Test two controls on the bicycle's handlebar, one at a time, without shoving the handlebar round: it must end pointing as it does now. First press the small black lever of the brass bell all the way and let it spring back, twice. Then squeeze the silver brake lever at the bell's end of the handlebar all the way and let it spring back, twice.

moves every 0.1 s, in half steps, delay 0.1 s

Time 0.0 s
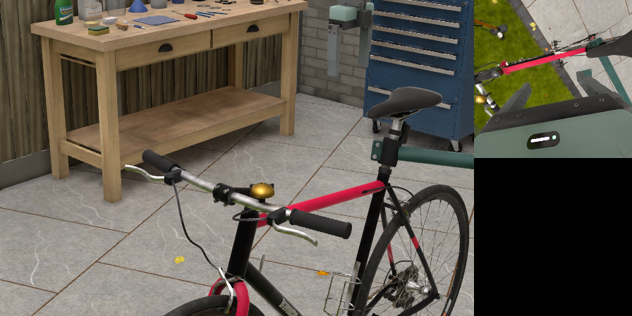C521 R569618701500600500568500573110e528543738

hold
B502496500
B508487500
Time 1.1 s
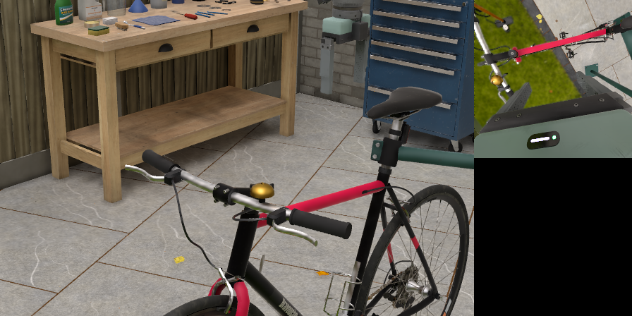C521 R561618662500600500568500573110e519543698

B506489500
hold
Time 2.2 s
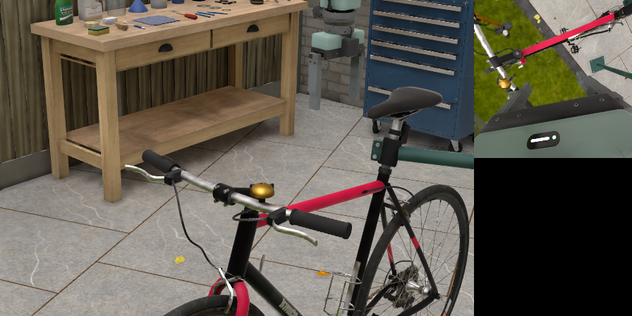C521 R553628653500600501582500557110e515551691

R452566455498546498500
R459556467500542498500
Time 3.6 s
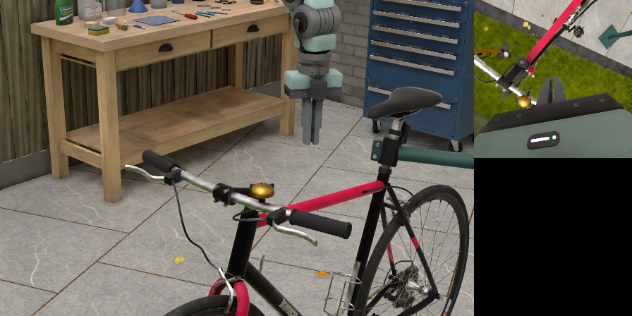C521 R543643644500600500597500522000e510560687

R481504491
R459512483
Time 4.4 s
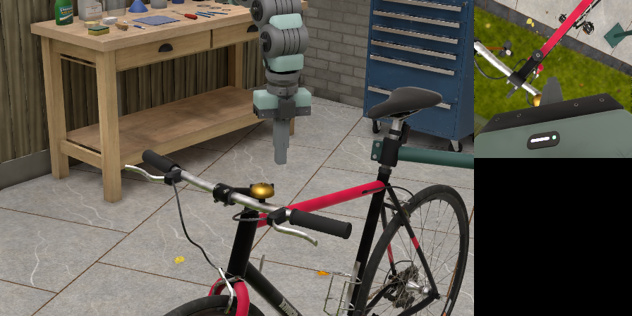C521 R524655636500600500597500523000e500568683

R487550493
R497534492
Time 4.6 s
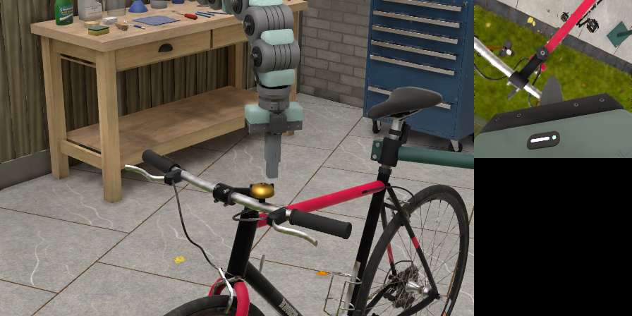C521 R522661635500600501597500523000e499571681

R501516492
R501504492
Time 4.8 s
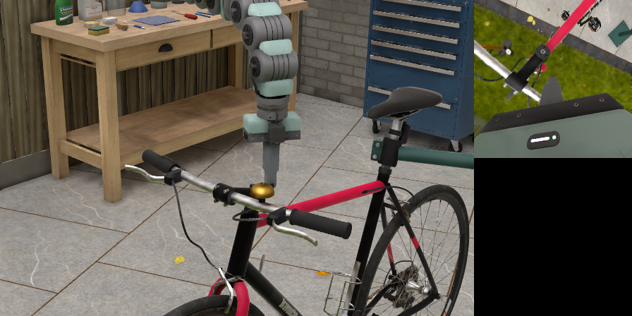C521 R522665634500600500597500523000e499572680

R501498492
R501498492
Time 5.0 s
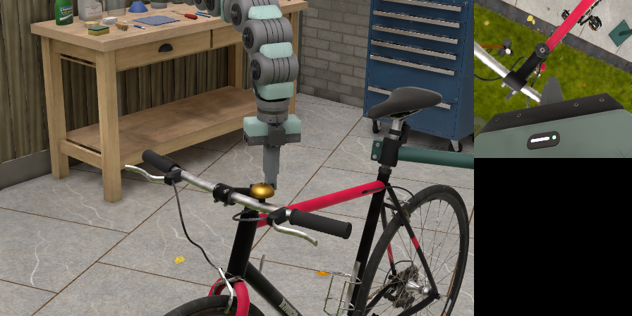C521 R522665634500600500597500523000e499572680

R505496490
R507496487
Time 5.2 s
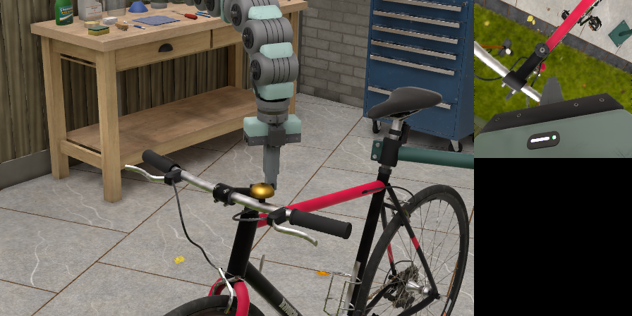C521 R522665633500600501597500523000e499572679

R511496485
R513496483
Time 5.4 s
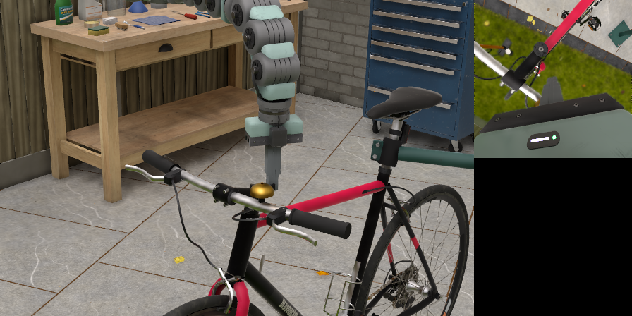C521 R523665633500600501597500523000e499573678

R516496479
R518496479
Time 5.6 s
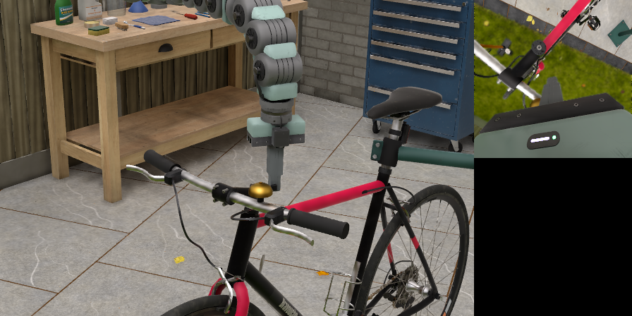C521 R524664632500600501597500523000e500573676

R518496475
R516496475
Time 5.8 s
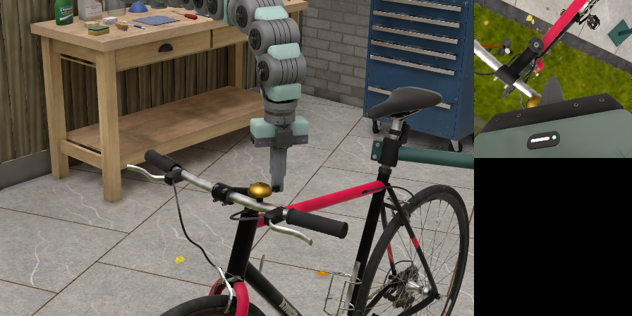C521 R526664630499600501597500523000e500574674

R510494479
R508492477
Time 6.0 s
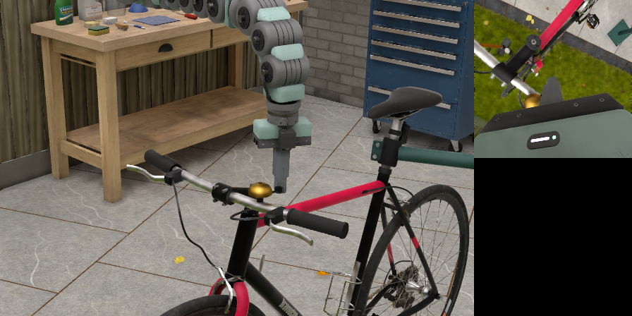C521 R527665629499600502597501523000e501575673

hold
hold
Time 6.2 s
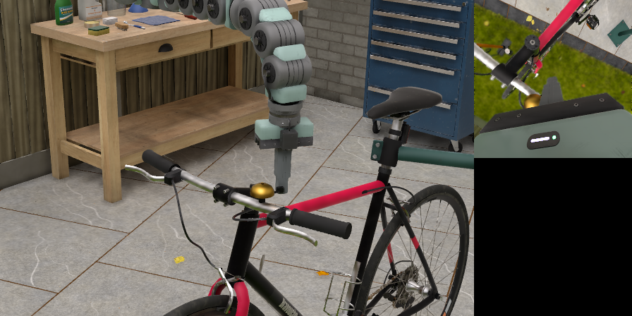C521 R527665630499600502597501524000e501575672

R501492482
R499494490
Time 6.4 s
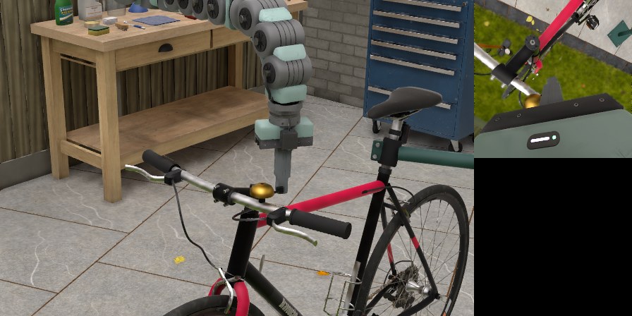C521 R527665629499600502597501523000e500575673

R494496496
R488496505
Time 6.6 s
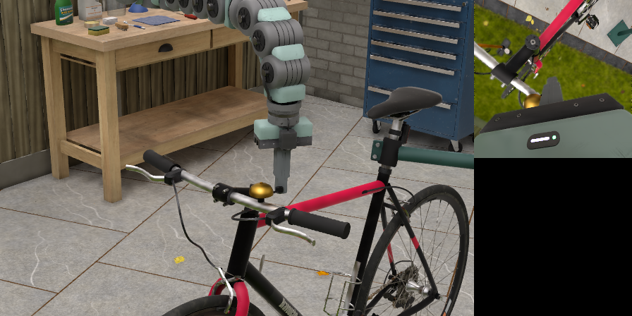C521 R527664629500600501597500523000e500574674

R483498509
R485498507
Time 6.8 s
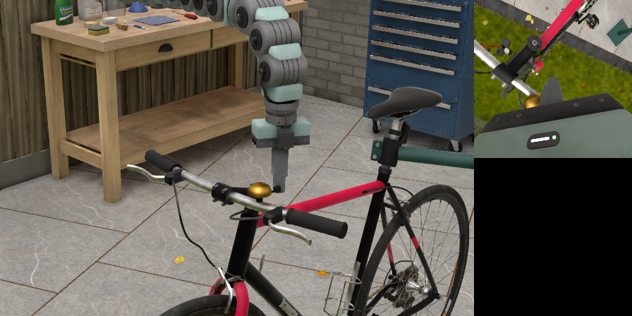C521 R525664631500600501597500523000e500573676

R486498505
R488498501
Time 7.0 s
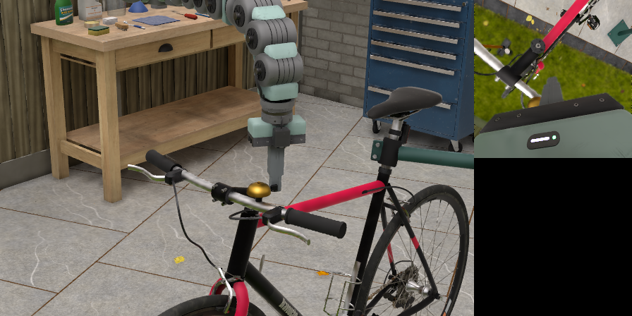C521 R523664632500600501597500523000e499573678

R492498499
R496498498
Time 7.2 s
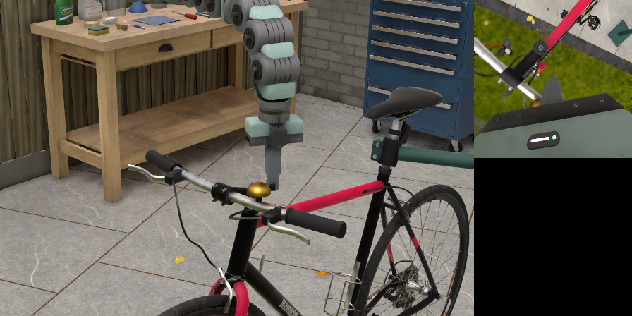C521 R522664633500600501597500523000e499573679

hold
R500500498
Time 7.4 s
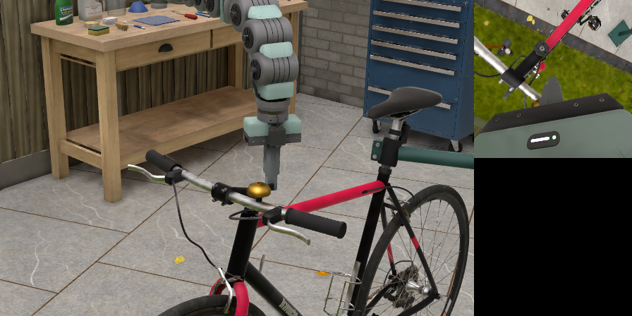C521 R522664633500600500597500523000e499572679

hold
hold
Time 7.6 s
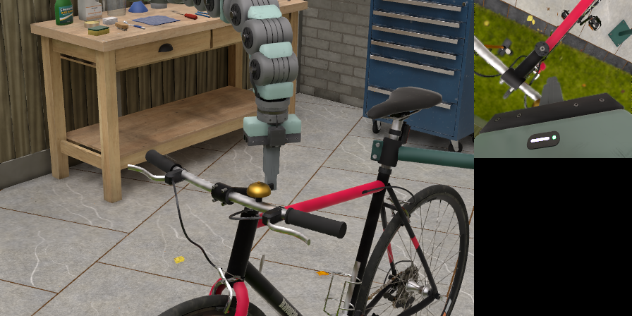C521 R522664633500600500597500523000e499572679

R502500500
hold
